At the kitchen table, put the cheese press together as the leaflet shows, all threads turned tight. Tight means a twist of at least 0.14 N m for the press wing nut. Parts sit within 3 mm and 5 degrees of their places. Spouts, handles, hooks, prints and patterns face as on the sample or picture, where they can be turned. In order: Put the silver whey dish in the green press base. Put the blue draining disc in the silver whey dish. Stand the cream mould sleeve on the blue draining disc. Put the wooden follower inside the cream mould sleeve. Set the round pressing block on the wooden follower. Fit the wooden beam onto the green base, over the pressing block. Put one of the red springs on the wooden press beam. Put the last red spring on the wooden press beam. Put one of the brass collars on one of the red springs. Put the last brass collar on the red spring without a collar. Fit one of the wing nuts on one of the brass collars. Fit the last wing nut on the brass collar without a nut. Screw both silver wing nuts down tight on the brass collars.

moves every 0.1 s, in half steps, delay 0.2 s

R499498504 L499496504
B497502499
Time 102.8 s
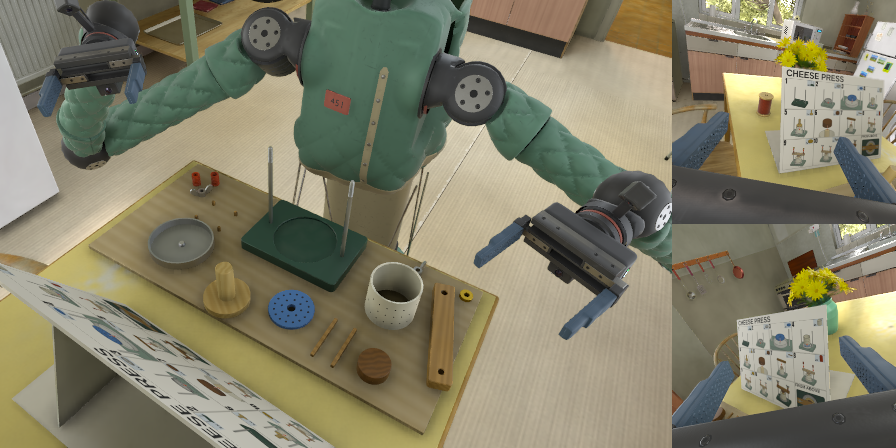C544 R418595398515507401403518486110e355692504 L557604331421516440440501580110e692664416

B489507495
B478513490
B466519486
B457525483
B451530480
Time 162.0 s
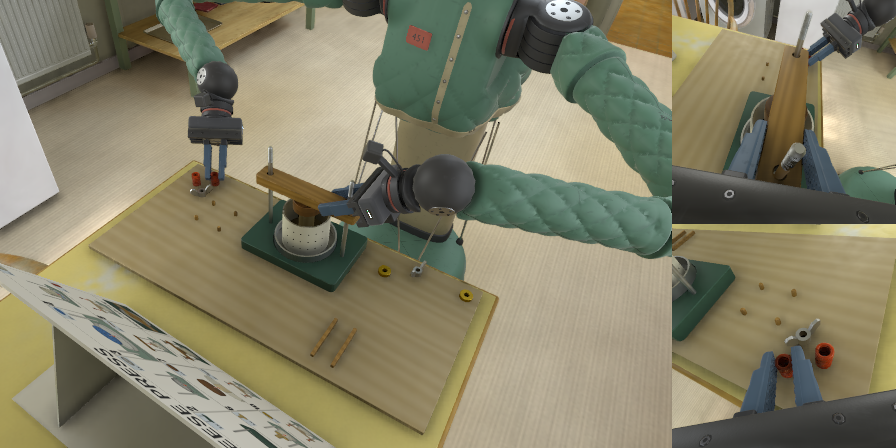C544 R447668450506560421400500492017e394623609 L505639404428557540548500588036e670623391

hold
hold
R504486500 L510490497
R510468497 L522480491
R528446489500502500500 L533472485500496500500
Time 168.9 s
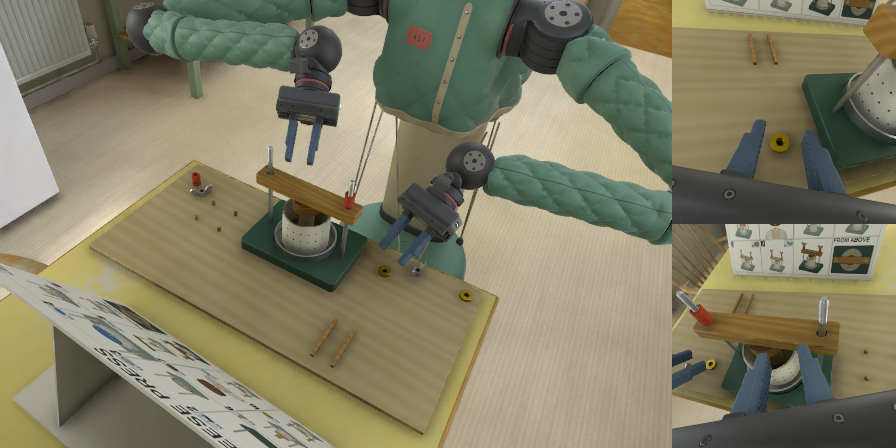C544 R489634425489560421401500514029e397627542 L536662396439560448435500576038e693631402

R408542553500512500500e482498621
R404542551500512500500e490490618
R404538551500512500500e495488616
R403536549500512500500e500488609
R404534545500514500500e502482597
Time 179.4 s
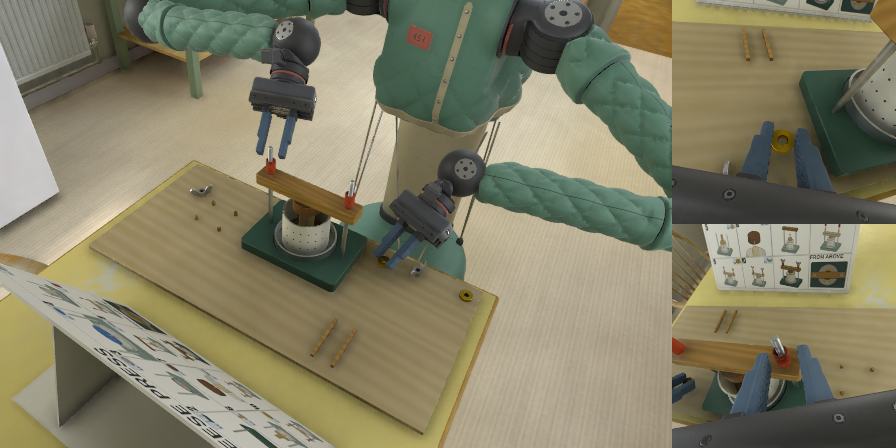C544 R479629423484559421402500520029e395623547 L532664397438560449437500577023e690633401

R434548544507540498500e496516526 L436438563500512500500e416488462
R430554538507540498500e497518525 L431436564500514500500e411486464
R435554536505540498500e501522520 L429434559500514500500e406484467
R439556532504540495500e503526516 L427432552500514500500e405480469
R441552531504540495500 L425430540500514500500e408472472
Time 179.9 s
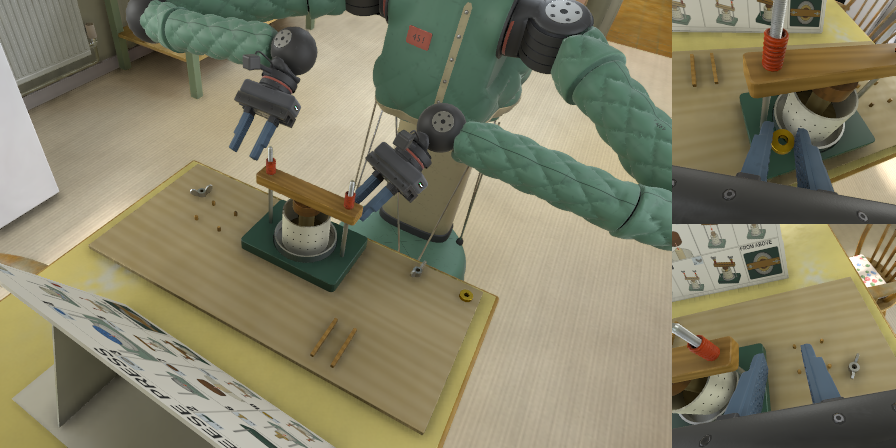C544 R463639433460564434414500551036e394625553 L516648412433560456445500584023e672630393

R443554532506540496500 L423426529500516500500
R446550531505540498500 L423424518499514502500
R448552530503540497500 L421426511499512502500
R457548522503534497500e504516501 L421428505500510500500e419464487
R470544512503526497500e500496496 L422434498500510500500e425462489
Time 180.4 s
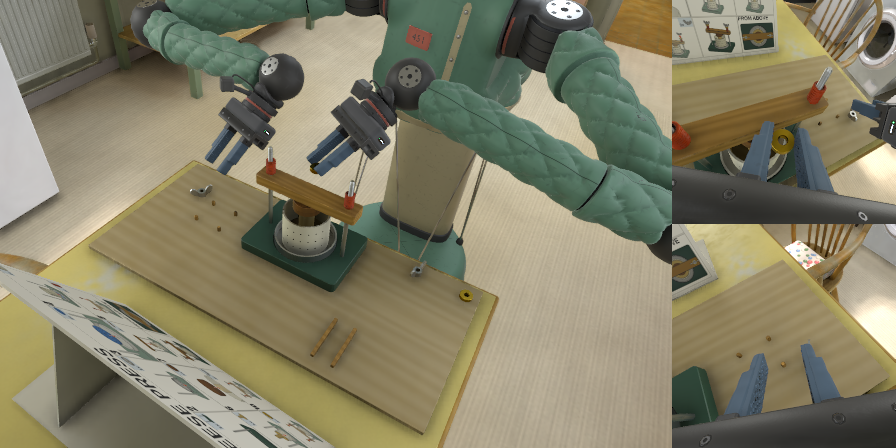C544 R448653441443568454437500578036e395631557 L496630419428560465456500590023e649622386

R483528504501516498500e500488489 L433448496499510502500
R495512502e501494492 L451474494499508502500
R502498501500502500500 L472488496499506502500
R504494501
hold
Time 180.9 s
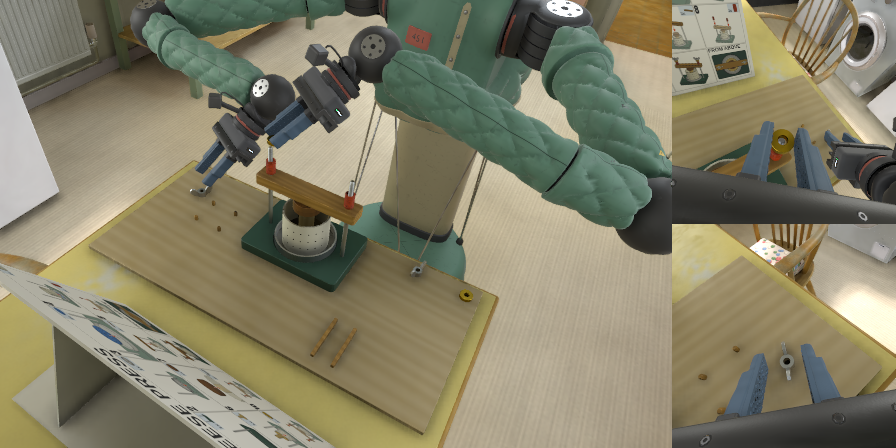C544 R442662443437569464451500587036e395632558 L479618418426560471463500593023e631614384

L504498501
hold
L502498501
hold
R503496499 L504498500
R503496497
L504498500
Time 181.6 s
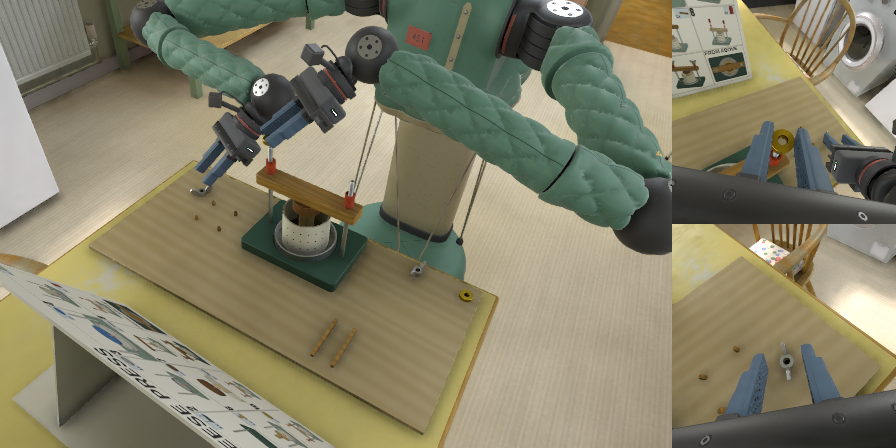C544 R442662443437569465451500587036e395631558 L478618418425560471464500593023e630614384

hold
hold
L504502501
L504508500
L504512500
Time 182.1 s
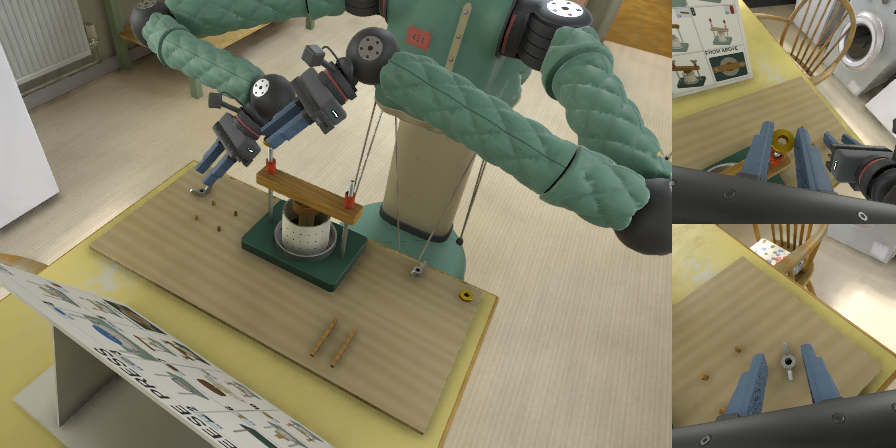C544 R442662443437569465451500587036e395631557 L478618418425560471464500593023e630614384

L502514501
L502522501
L502530501
L504528500
L504518500
